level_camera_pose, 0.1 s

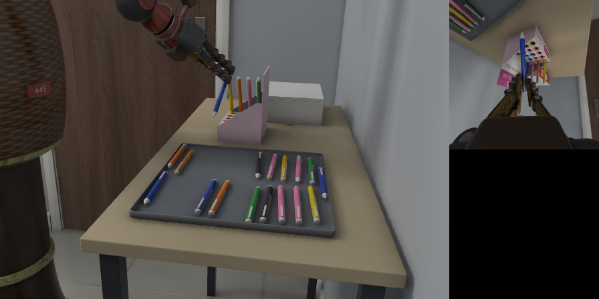R 1 173 1020, 62 58 53, -73 18 66, 9. Base. Camera 347, 1 34 94, 100 -2 0
R500543505562558553427518566009 B500500500

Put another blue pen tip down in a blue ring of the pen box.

R503542511574538556436514575000
